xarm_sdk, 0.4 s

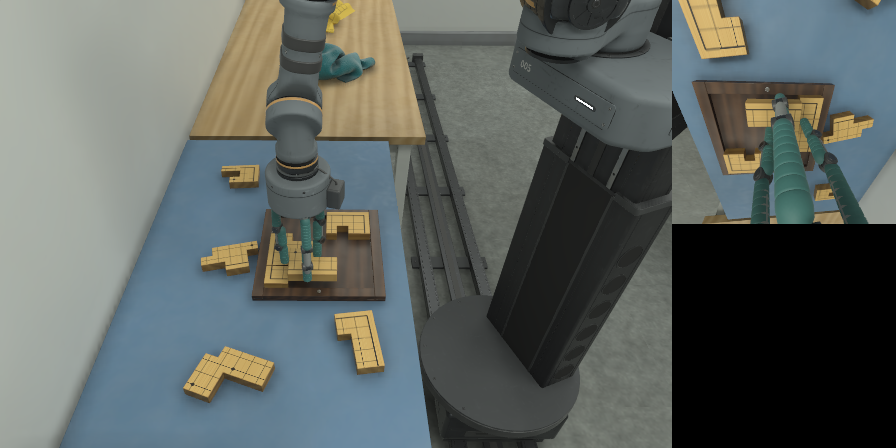R 541 -29 56, 0 1 -100, 92 40 0, 53. Base. Camera 713 562 694, -27 -69 -67, -93 37 1
arm.set_servo_cartesian([541.0, -29.4, 55.7, 179.8, -0.3, 113.4])
arm.set_gripper_position(354)
base.move(0.0, 0.0, 0.0)

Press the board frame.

arm.set_servo_cartesian([541.7, -27.6, 49.7, 179.8, -0.3, 113.4])
arm.set_gripper_position(290)
base.move(-0.1, -0.2, 0.0)
